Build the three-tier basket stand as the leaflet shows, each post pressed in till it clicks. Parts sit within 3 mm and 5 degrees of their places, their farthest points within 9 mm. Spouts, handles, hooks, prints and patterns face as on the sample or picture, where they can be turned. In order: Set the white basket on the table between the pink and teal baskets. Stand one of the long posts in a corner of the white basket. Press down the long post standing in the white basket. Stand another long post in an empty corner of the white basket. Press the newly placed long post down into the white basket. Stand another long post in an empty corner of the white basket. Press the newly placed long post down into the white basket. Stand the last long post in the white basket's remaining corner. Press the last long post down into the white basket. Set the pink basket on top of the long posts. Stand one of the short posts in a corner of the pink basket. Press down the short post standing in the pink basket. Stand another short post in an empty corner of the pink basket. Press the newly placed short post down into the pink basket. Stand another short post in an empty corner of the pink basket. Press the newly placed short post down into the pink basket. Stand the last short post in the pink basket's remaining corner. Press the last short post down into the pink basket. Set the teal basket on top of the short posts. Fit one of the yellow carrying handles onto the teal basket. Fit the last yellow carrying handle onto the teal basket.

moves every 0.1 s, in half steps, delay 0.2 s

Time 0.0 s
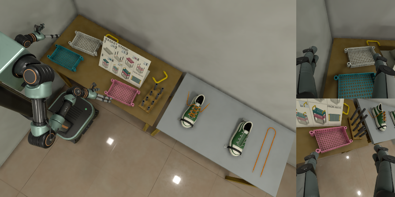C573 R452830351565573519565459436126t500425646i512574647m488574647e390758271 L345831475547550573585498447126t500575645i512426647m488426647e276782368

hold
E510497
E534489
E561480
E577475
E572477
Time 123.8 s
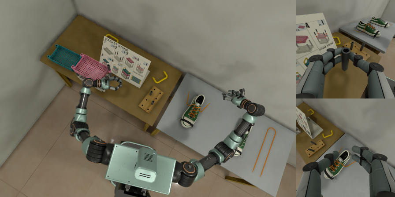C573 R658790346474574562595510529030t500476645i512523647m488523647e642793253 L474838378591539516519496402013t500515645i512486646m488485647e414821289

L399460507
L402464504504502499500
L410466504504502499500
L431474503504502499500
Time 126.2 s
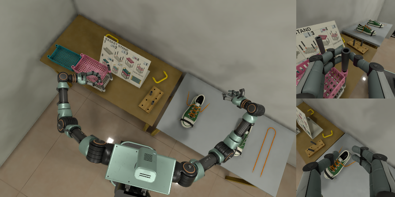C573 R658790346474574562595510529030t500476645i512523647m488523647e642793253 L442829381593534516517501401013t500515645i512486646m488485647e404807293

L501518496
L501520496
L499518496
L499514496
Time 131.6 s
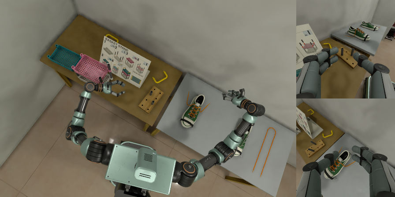C573 R658790346474574562595510529030t500476645i512523647m488523647e642793253 L490835363594532509510497401034t500526645i512475647m488474647e419828280

L581560480502500500500
L580562480502502500500
L583566479
L583564479502500500500
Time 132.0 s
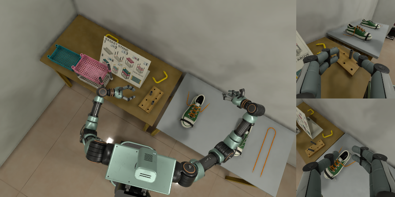C573 R659790346474574562595510528030t500476645i512523647m488523647e642793253 L509849359594532509510499400034t500526645i512475647m488474647e438838276

L580564480502500500500
L574562481
L570558484
L554544486
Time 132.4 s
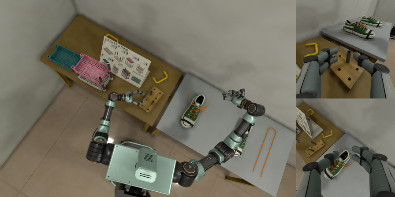C573 R659791346474574562595510528030t500476645i512523647m488523647e642793253 L527864355595531508509499400034t500526645i512475647m488474647e456841272

L537530491502500500500
L517514494
hold
L496498499
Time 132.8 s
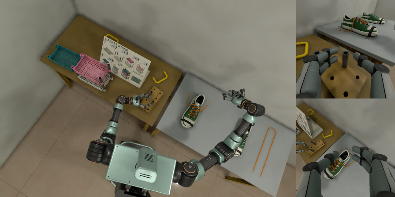C573 R659791346474574562595510528030t500476645i512523647m488523647e642793253 L539873352595531508509500400034t500526645i512475647m488474647e464841271

hold
hold
hold
L496498501
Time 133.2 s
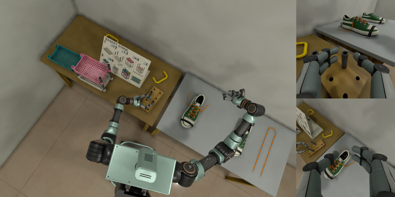C573 R659791346474574562595510529030t500476645i512523647m488523647e642793253 L538873352595531508509500400034t500526645i512475647m488474647e463841271

hold
L496498499
hold
hold
hold
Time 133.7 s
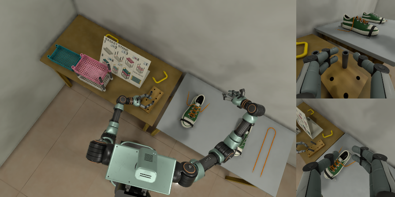C573 R659791346474574562595510529030t500476645i512523647m488523647e642793253 L538873353595531508509500400034t500526645i512475647m488474647e463841272

L506508500
L515518500
L518524499
L518526499
L516522498
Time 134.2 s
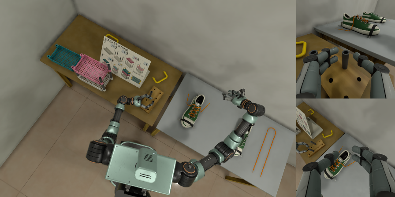C573 R659791346474574562595510528030t500476645i512523647m488523647e642793253 L541877353595531508509500400034t500526645i512475647m488474647e465841273

L514518499
L508510498
hold
L498498499
